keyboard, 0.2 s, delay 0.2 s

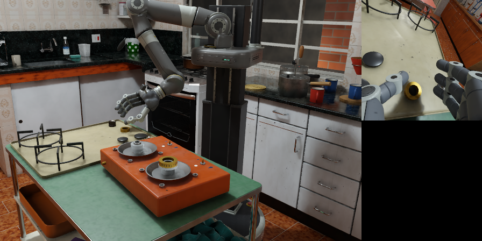R -249 462 1503, -82 52 -25, -49 -40 77, 51, tips 0 -39 176, 30 37 178, 0 36 178, -30 36 178. Base. Camera 545, 0 31 95, 100 -1 0

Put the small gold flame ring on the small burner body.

> f2 x6 thumb 0 -4 1 index 0 2 1 middle 0 2 1 ring 0 1 1
